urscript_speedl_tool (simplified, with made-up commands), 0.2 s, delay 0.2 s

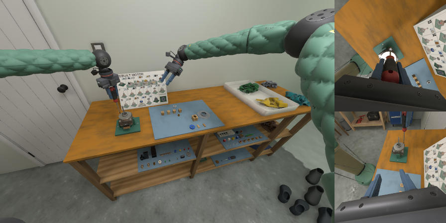R -15 299 671, -58 70 -42, -58 0 81, 50. L -329 357 597, 0 100 0, 53 0 85, 33. Camera 1460, 0 63 78, 100 0 0

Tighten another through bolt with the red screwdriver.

right: speedl(in_tool([0.000, 0.000, 0.000, 0.00, 0.00, 0.00]), a=5)
right: rq_move(138)
left: speedl(in_tool([0.001, 0.000, 0.005, -0.01, 0.00, 1.74]), a=5)
left: rq_move(212)
